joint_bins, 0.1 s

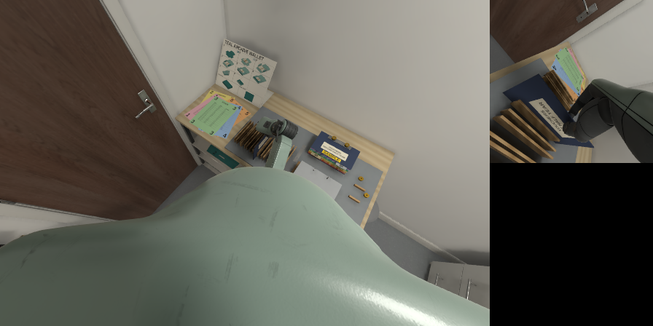R joints 10 12 95 -150 75 98, 659 -9 950, 38 -19 -90, 44 90 0, 0, tips 20 42 149, 22 68 151, 8 52 90, -13 48 80. Torso joints 779. Base. Camera 90 11 1737, 42 8 -90, 18 -98 0

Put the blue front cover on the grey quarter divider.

128 128 128 128 128 128 0 128 129 128 128 127 128 128 128 128 128 128 128 128 128 128 128
